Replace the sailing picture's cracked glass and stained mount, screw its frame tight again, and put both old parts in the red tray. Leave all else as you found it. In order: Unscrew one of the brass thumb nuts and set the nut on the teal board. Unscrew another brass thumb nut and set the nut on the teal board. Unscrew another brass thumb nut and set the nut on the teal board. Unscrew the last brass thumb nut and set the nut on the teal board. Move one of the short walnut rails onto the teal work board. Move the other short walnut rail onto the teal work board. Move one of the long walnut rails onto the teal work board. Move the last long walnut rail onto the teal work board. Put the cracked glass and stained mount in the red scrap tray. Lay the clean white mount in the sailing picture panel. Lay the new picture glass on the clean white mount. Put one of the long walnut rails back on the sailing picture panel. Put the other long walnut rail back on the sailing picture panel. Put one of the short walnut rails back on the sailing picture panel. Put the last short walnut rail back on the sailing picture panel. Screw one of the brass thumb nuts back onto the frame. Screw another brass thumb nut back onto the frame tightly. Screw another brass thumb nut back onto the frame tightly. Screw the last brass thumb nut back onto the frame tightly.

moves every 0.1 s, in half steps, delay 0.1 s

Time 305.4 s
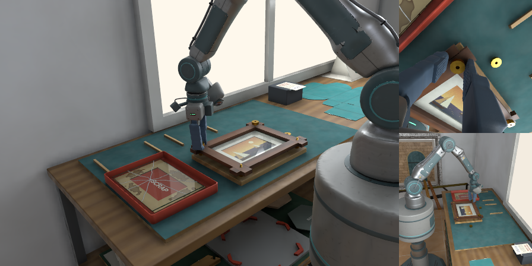C524 R494624507502600506524494597032e542488465

R488496497498386501500
R487496495498384501500
R489498492500382500500
R492498488500382500500
R493498486498382501500
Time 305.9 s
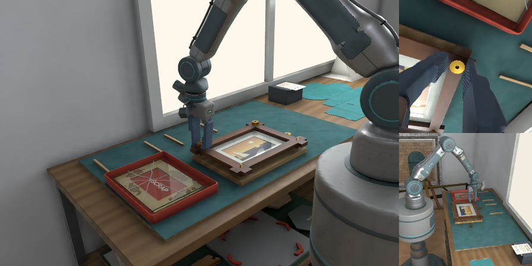C524 R491624506496600504426494568032e542488465

R498496486498382501500
R501496484499382503500
R503496483499382503500
R507498486500382500500
R509498487500382500500
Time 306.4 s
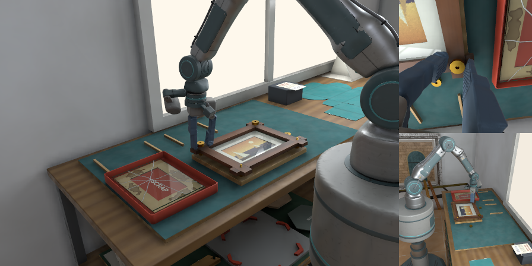C524 R490624502494600498407494465032e542488465

R512498488498382501500
R515496490498382501500
R517496494500382500500
R518498496500382500500
R517498499499382498500
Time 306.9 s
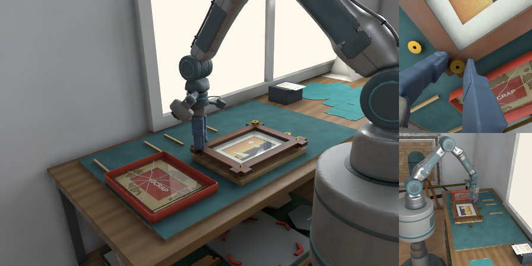C524 R493624500499600494490494401032e543488465

R517498503499382498500
R514496507498384501500
R513496509498384501500
R512498512500382500500
R509498514502382499500
